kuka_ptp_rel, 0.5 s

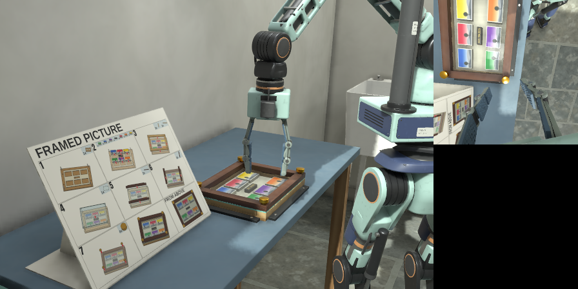R joints -100 46 19 88 -18 50 142, -186 512 139, 0 -1 -100, -29 -96 1, 70. Torso joints 419. Base. Camera -1239 781 516, 95 -13 -29, -13 -99 2

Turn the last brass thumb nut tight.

PTP_REL {A1 0.07, A2 -0.72, A3 0.16, A4 -0.18, A5 0.30, A6 0.86, A7 -0.18}
